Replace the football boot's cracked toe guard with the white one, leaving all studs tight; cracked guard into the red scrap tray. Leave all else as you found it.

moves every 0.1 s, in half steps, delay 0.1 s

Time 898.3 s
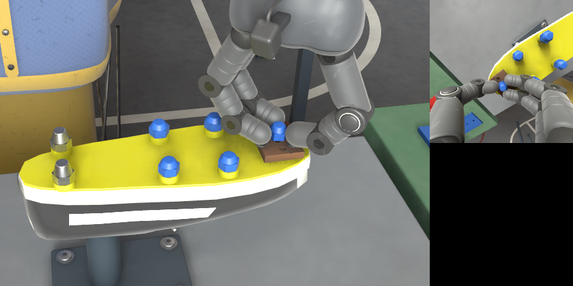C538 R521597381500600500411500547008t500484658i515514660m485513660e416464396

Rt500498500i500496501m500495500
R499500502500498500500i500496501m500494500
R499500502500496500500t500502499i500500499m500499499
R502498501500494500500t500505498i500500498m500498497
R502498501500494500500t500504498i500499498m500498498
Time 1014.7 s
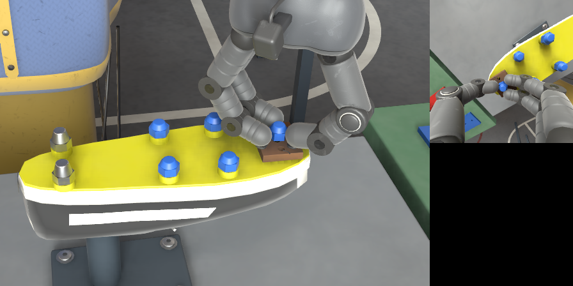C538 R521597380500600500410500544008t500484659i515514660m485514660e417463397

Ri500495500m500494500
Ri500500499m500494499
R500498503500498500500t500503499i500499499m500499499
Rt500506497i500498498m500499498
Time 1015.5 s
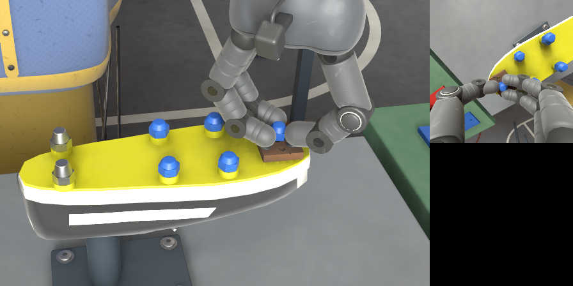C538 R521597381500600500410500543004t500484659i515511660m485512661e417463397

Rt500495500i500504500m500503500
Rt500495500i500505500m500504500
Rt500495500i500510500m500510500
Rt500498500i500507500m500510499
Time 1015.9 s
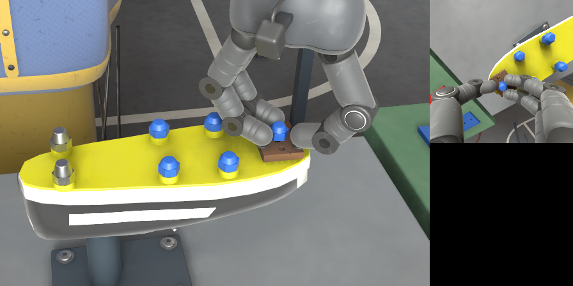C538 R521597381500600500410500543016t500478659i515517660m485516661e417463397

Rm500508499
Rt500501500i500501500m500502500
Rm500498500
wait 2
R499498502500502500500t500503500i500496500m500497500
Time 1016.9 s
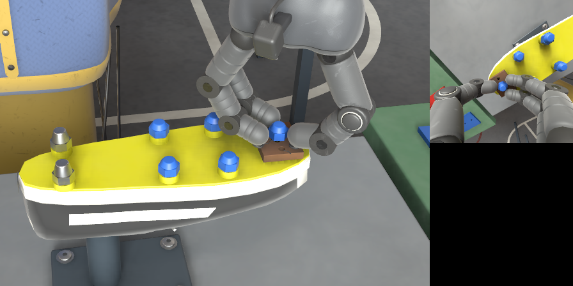C538 R520597380500600500410500544011t500482659i515516661m485516660e417464397

Rt500503500i500494500m500495500
Rt500498500i500494500m500495500
Rt500498499i500499499m500494499
Rt500501499i500499499m500499499
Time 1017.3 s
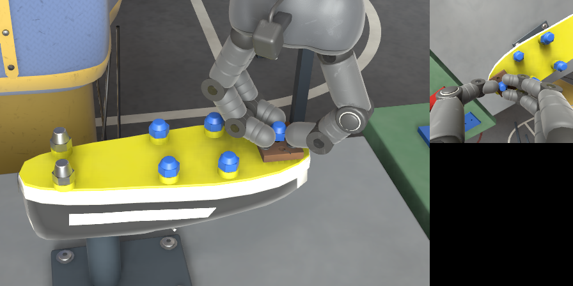C538 R520597381500600500410500544006t500482659i515510661m485511661e417463397

R502500501500498500500t500504498i500498498m500498498
Rt500506498i500496498m500497498
R500498503500498500500t500504498m500497498
Rt500501500i500499500m500499500
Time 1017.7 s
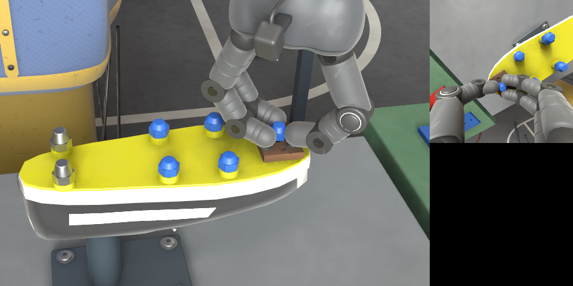C538 R521597381500600500410500543004t500485658i515510660m485512660e417464397

Rt500498500i500501500m500501500
Rt500496500i500503500m500502500
Rt500495500i500504500m500504500
Rt500495500i500505500m500505500
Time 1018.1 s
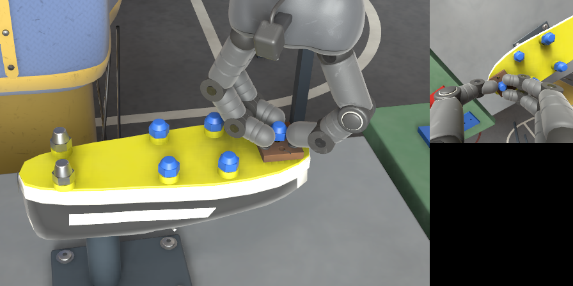C538 R520597381500600500410500543008t500482658i515511660m485513660e417463397

Rt500496500i500510500m500509500
Rt500498500i500508500m500506500
Ri500505500
Ri500501500
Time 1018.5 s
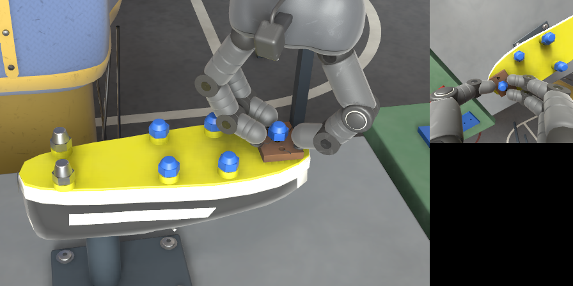C538 R521597381500600500410500543021t500477658i515520660m485521660e417463397

Rt500501500
hold
R500498500
R500498500500502500500t500503500i500496500m500496500
Rt500505500i500495500m500495500
R500498503498502499500i500495500m500495500
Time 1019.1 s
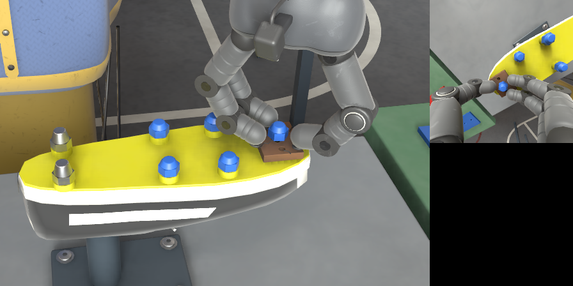C538 R521597380500600500410500544015t500481658i515518660m485518660e417464396

Rt500504500i500495500m500495500
Rt500503500i500495500m500495500
Rt500503500i500495500m500495500
R499498502t500499500i500495500m500494500
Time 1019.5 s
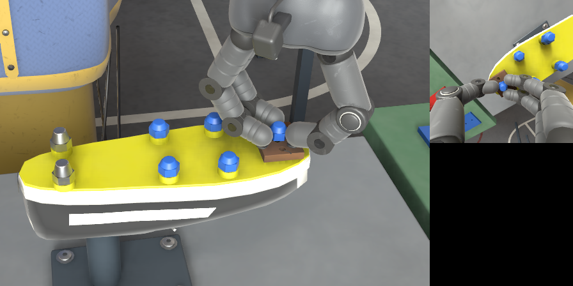C538 R521597381500600499410501544007t500484659i515513660m485514661e416464396

Rt500498500i500499500m500494500
Rt500500499i500499499m500499499
Rt500503498i500499498m500499498
Rt500505498i500497498m500497497
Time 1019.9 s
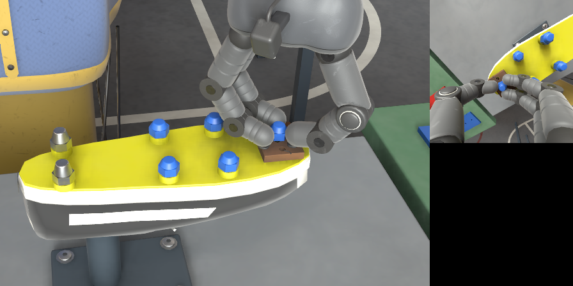C538 R520597381500600500410501544006t500483659i515511660m485511661e416463396

R502498501500498500500
Rt500503499
R499496502500498500500t500501499i500499499m500498499
Rt500499500i500500499m500499500
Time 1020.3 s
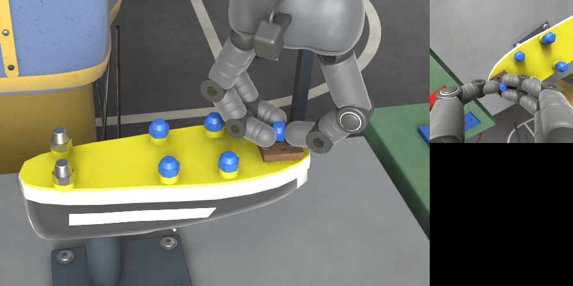C538 R521597381500600500410501543004t500485658i515510660m485512660e416464396

Rt500498500i500502500m500501500
Rt500497500i500503500m500503500
Rt500496500i500504501m500504500
Rt500494500i500508500m500508499
Rt500497500i500507500m500508499
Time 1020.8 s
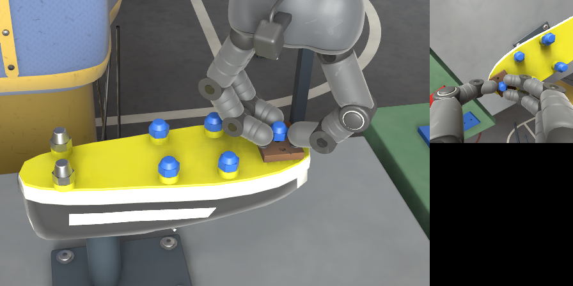C538 R521597380500600500410501543012t500481658i515514660m485515660e416463396

hold
Rm500502500
hold
Rm500499500
R500498503
R500498503500502500500
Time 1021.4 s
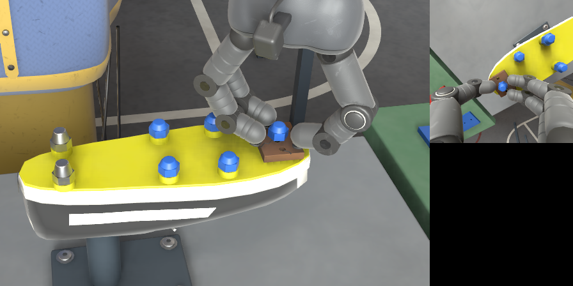C538 R520597380500600500410500543020t500478658i515520660m485521660e416463396

R502498504500504500500t500505500i500495500m500496500
hold
Rm500496500
Rt500503500i500495500m500496500
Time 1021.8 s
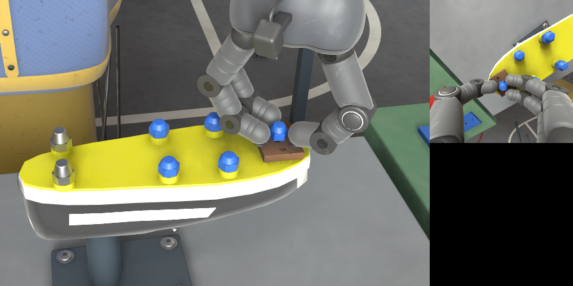C538 R521597381500600500410500544011t500483658i515516660m485517660e416464396

Rt500503500i500495500m500496500
Rt500503500i500495500m500496500
Rt500499500i500501500m500496500
Rm500496501
R499500502500498500500m500495500
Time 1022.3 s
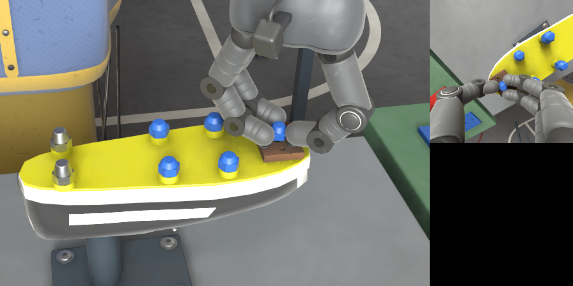C538 R521597381500600500410500544007t500484659i515513660m485513660e416464396

Rm500495500
R499498502500498500500t500501499i500499499m500499499
Rm500501499
Rt500499500i500502500m500504499
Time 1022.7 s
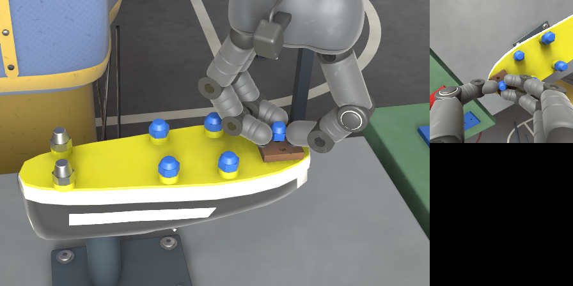C538 R521597381500600500410500543006t500483658i515514659m485511660e416464396

Rt500496501i500505501m500508500
Rt500495500i500507500m500509500
Rt500496500i500505500m500507500
R500498503
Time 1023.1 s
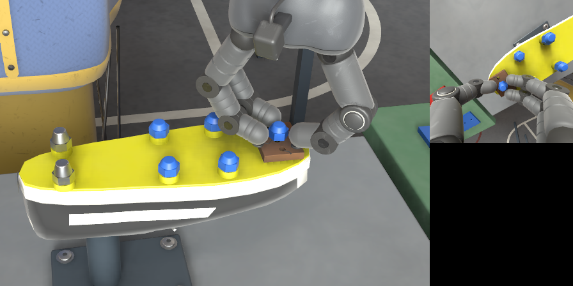C538 R521597381500600500410500543017t500480658i515519660m485518660e416464396

hold
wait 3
R499498502500502500500t500505500i500496500m500496500
Rt500506500i500495500m500495500
hold
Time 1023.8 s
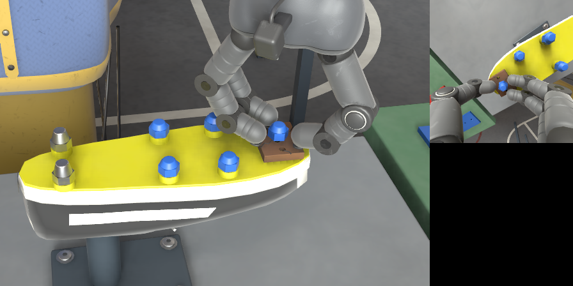C538 R521597381500600500410500544016t500481658i515519660m485519660e416464396

R500498503t500504500i500495500m500495500
Rt500499500i500495500m500495500
Rt500497500i500495500m500495500
Ri500495500m500495500
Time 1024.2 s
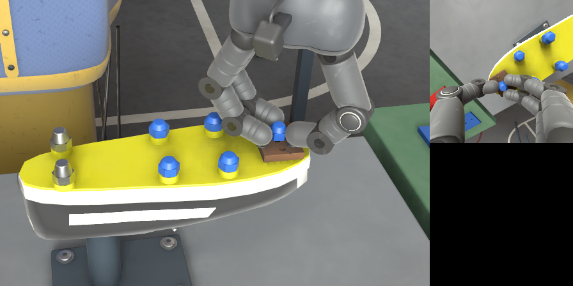C538 R521597381500600500410500544007t500484659i515514660m485514660e416464396

Ri500501500m500495500
R502498501m500495500
Rt500503499i500498499m500499499
R502498501499498502500t500505498i500496498m500498498
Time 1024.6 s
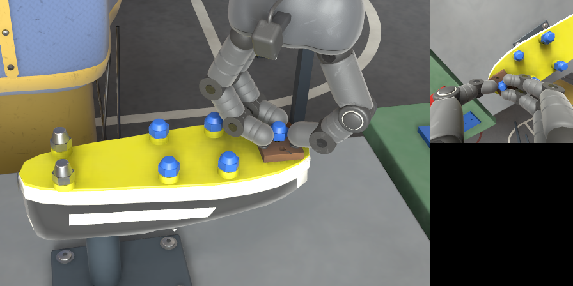C538 R521597381500600500410500544008t500481658i515513660m485510661e416464396

Rt500505498i500495498
R502498501500498500500t500501499i500499499m500501498
Rt500497501i500505500m500506500
Rt500494501i500509500m500509500
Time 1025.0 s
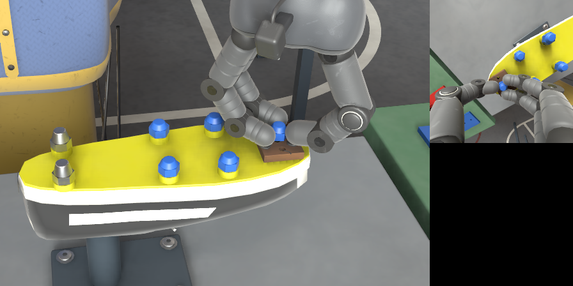C538 R521597381500600500409500543005t500484657i515512660m485511660e417464397

Rt500494501i500509500m500509500
Ri500506500
Ri500502500
hold
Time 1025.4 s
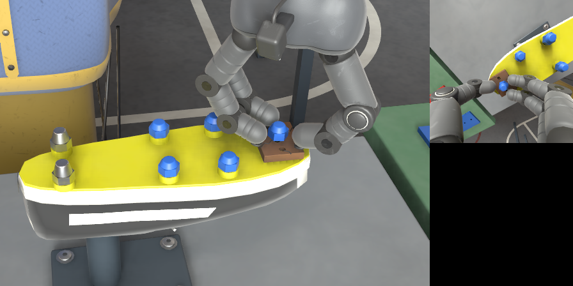C538 R521597381500600500409500543021t500478658i515521660m485521660e417464397

Rm500500501
hold
Rm500499500
hold
R499498502500504500500
R496498502500508500500t500504500i500496500m500496500
R496498502500508500500t500505500i500495500m500495500
Ri500495500m500495500
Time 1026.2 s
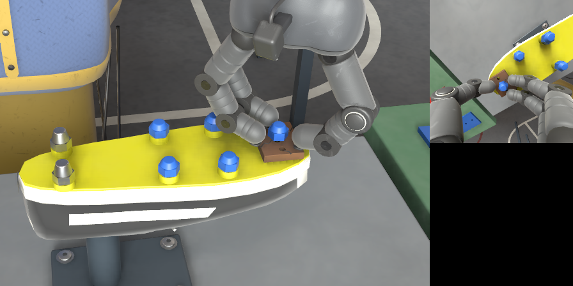C538 R521597381500600500411500545019t500478658i515520660m485520660e416464396

Rt500504500i500495500m500495500
Ri500495500m500495500
Rt500498500i500495500m500495500
R500498503i500495500m500495500
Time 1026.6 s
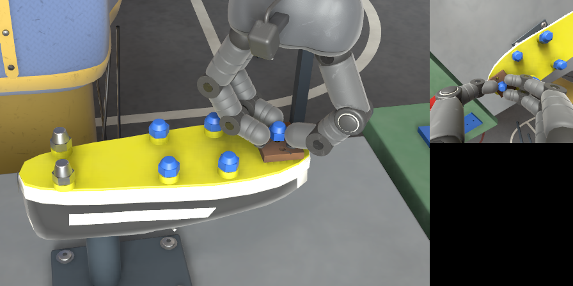C538 R520597381500600500412500547008t500483659i515514660m485514660e416464396

Ri500495500m500495500
R502498501500498500500t500501500i500500499m500499499
R502498501500496500500t500504499i500499499m500499498
R502498501500494500500t500505498i500498498m500497498
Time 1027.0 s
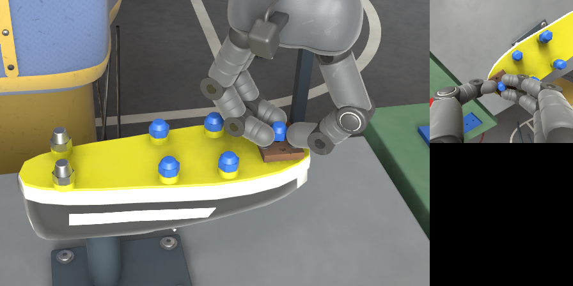C538 R520597381500600500411500546007t500481659i515510660m485511661e416464396

R502498501500494500500t500505498m500496498
Rt500501499i500500499m500499499
Rt500497500i500506500m500505500
Rt500494501i500510501m500509500
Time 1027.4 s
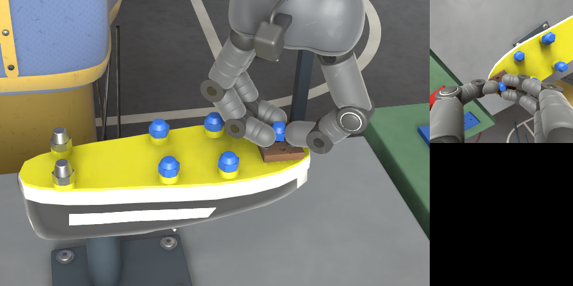C538 R521597381500600500410500543005t500484658i515511660m485511660e417464396

Ri500509501m500509500
Rm500507500
Ri500502500m500503500
hold
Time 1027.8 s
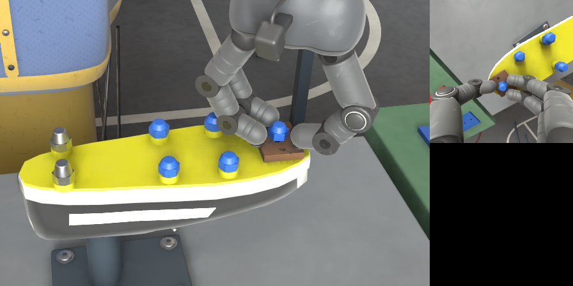C538 R521597381500600500410500543019t500479659i515520661m485520660e417464396

Rm500499500
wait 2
R499498502498502499500
R499496502498506499500t500504500i500495500m500496500
R498496503500506500500t500505500m500495500
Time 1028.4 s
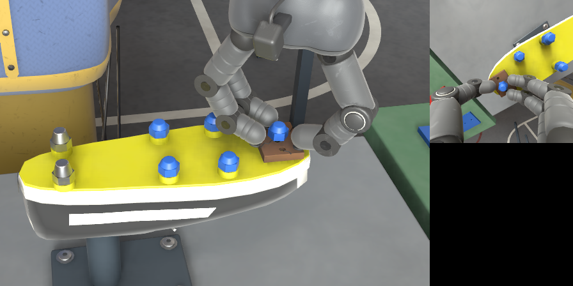C538 R520597381500600500411501545018t500479659i515520660m485520660e416464396

R500498503t500505500i500495500m500495500
Rt500504500i500494500m500495500
Rt500503500i500495500m500495500
Rt500499500i500495500m500495500
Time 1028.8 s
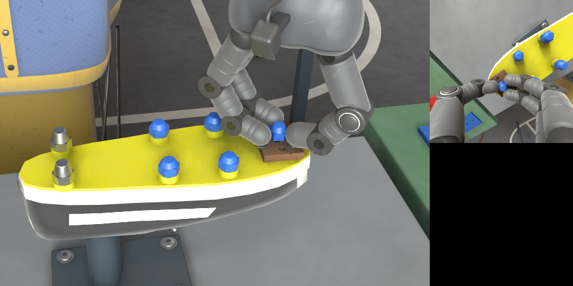C538 R521597381500600500411500546008t500484659i515514661m485514660e416464396

Ri500494500m500495500
Ri500500499m500494499
R500498503500498500500t500502499i500499499m500499499
R502498501500496500500t500504498i500498498m500499498
R502498501500496500500t500505497i500497498m500498498
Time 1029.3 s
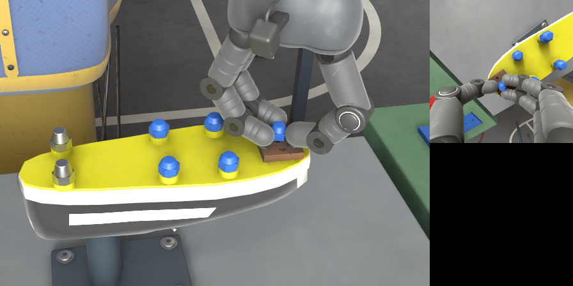C538 R520597381500600500411500545006t500483659i515511660m485510661e416464396

R500498503500496500500t500503499i500498499m500498499
Rt500499500i500499500m500499500
Rt500498500i500501500m500501500
Rt500497500i500503500m500502500
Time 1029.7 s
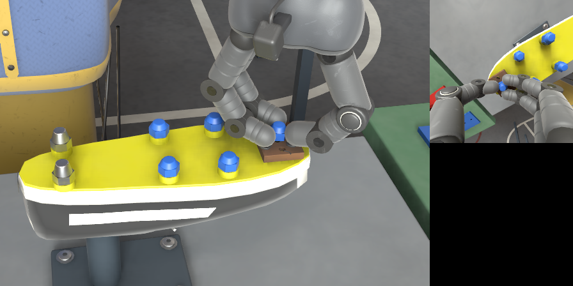C538 R520597381500600500410500543006t500483658i515511660m485511660e416464396

Rt500496500i500504500m500504500
Rt500495500i500505500m500505500
Ri500509500m500509500
Rt500498500i500507500m500506500
Ri500504500
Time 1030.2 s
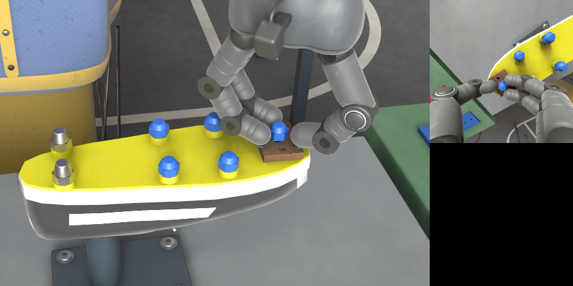C538 R521597381500600500410500543018t500478658i515518660m485519660e416464396

hold
hold
R499498502500502500500
R500498500500506500500t500506500i500495500m500495500
R500498500500506500500
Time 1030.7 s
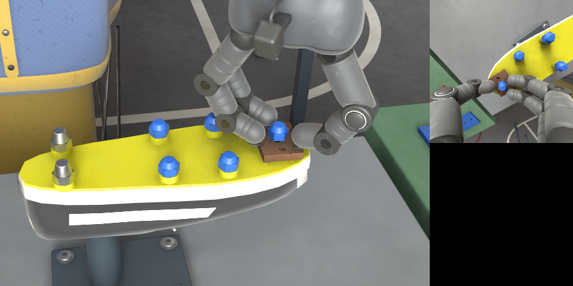C538 R520597381500600500410500544021t500477658i515521660m485521660e416464396

Rt500506500i500495500m500495500
Ri500495500m500495500
Rt500503500i500495500m500495500
Rt500498500i500495500m500494500
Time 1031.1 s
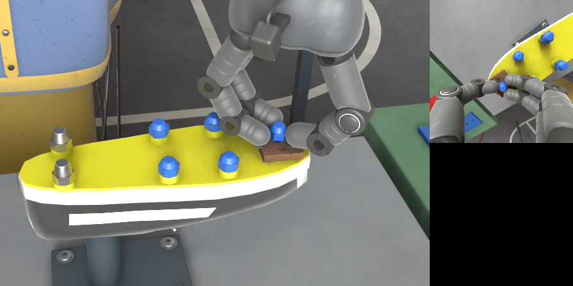C538 R521597380500600500411500546009t500484659i515515660m485515661e416464395

Ri500495500m500494499
Ri500495500m500494499
Rt500502499i500499499m500498498
R502498501499496502500t500505498i500499498m500498498
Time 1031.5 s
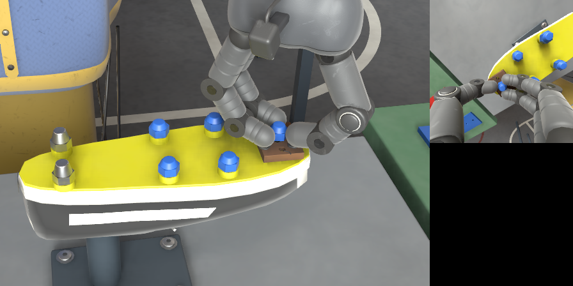C538 R520597381500600500411500546006t500482659i515509661m485511661e416464395

R502498501499494502500t500506497i500498497m500497497
R502498501500494500500t500504498i500498498m500497498
Rt500499500i500499500m500499500
Rt500497501i500501501m500501501
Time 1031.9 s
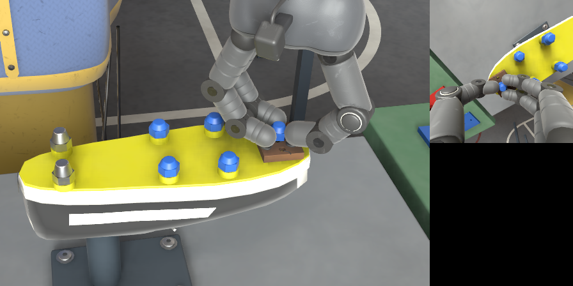C538 R521597381500600500410500543004t500485658i515510660m485511660e417464396

Rt500496501i500502501m500502501
Rt500495500i500504500m500503500
Rt500495500i500505500m500505500
Rt500496500i500511500m500509499
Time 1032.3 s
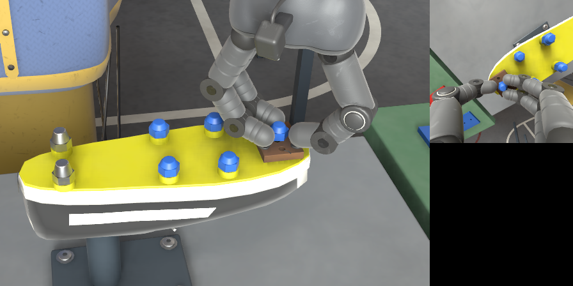C538 R521597380500600500410500543011t500480658i515513660m485514661e417464396

Rt500499500i500508500m500509499
Ri500505500
Ri500501500m500501500
hold
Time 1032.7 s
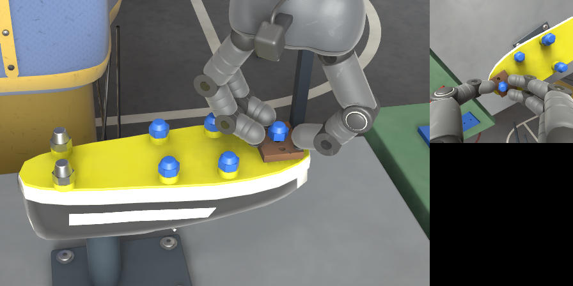C538 R521597380500600500410500543021t500478658i515521660m485522660e417464396

Rm500498500
R499496504498504499500
R499496504498508499500t500504501i500495500m500496500e502500501
R500498503500506500500t500505500m500495500
R500498503500504500500t500504500i500495500m500495500
Rt500504500i500495500m500495500
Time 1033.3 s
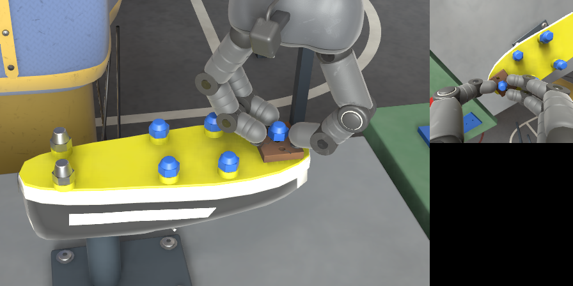C538 R521597381500600500411500546015t500481659i515518660m485518660e416463397

Ri500495500m500495500
Rt500503500i500495500m500495500
Rt500498500i500494500m500495500
Ri500499500m500495500
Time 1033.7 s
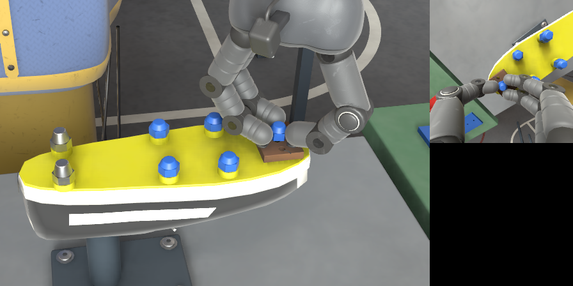C538 R521597381500600500412500547006t500484659i515513661m485513660e416464396

R499498502500496500500t500500499i500499499m500500499
R502498501500494500500t500504499i500498498m500499499
R502498501500494500500t500506498i500496498m500498498
R500498503500496500500t500503499i500498499m500498499
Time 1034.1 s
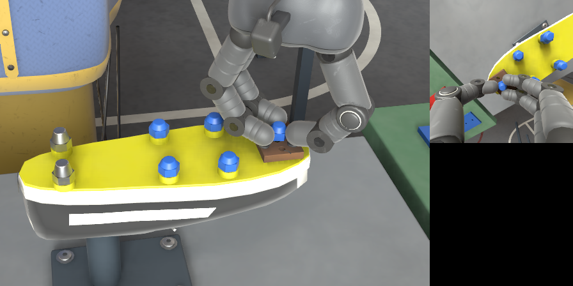C538 R521597381500600500410500544005t500484659i515511660m485511660e416463397

Rt500499500i500499500m500499500
R499498502500498500500t500497500i500501500m500501500
Rt500496500i500503500m500502500
Rt500495500i500504500m500504500
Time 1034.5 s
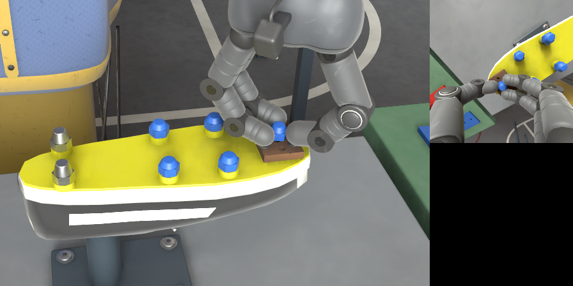C538 R520597381500600500409500542008t500482659i515512661m485511660e416463397

Rt500495500i500505500m500505500
Ri500508500m500510500
Rt500499500i500506500m500507500
Rm500504500
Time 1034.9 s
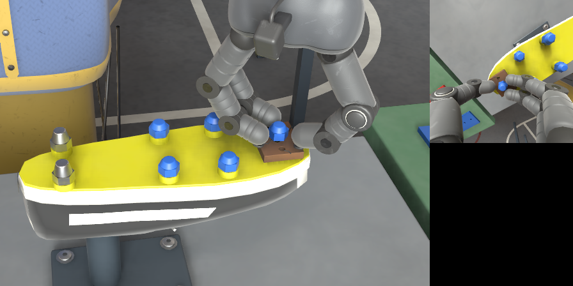C538 R521597381500600500409500542019t500477659i515518660m485519660e416463397

hold
hold
R500498503500506500500
R500498503500510500500t500506500i500495499m500496500
Ri500494499m500495500
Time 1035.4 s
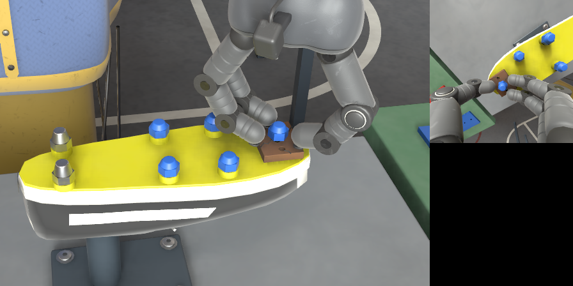C538 R521597381500600500411500545021t500478659i515521661m485521660e416464396

Rt500506500m500495500
R500498503500502500500t500504500i500495500m500495500
Rt500499500i500495500m500495500
Rt500497500i500495500m500495500
